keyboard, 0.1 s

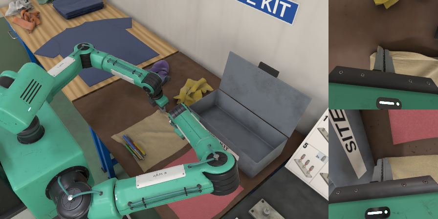R 113 984 799, 33 91 25, -72 41 -56, 2. L -27 981 962, 21 97 16, 61 0 -79, 2. Base. Camera 1012, -1 71 70, 100 2 0

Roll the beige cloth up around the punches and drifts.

R> x2 L> x2
